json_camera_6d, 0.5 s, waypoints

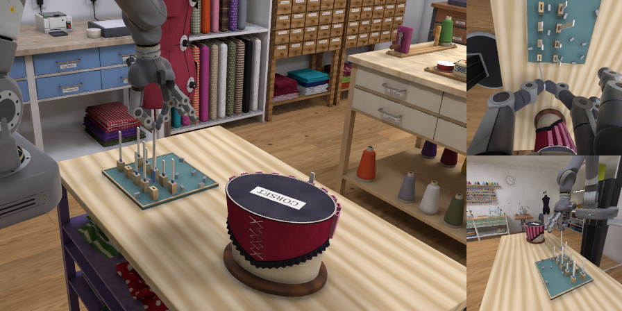R -202 -86 1361, 2 89 46, 80 -29 53, 0, tips 0 -11 175, 30 100 175, 0 8 178, -30 100 175. Base. Camera 1520, 4 -91 -42
{"arm": {"position": [-0.202, -0.086, 1.361], "rotation": [-0.604, -0.358, 0.712, 0.797, -0.289, 0.530], "gripper": 0.000, "thumb": [0.000, -0.011, 0.175], "index": [0.030, 0.100, 0.175], "middle": [0.000, 0.008, 0.178], "ring": [-0.030, 0.100, 0.175]}, "base": [0.000, 0.000, 0.000]}

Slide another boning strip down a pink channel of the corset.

{"arm": {"position": [-0.054, -0.131, 1.266], "rotation": [-0.752, -0.300, 0.587, 0.659, -0.329, 0.676], "gripper": 0.000, "thumb": [0.000, 0.010, 0.163], "index": [0.030, 0.099, 0.175], "middle": [0.000, -0.024, 0.158], "ring": [-0.030, 0.099, 0.175]}, "base": [0.000, 0.000, 0.001]}
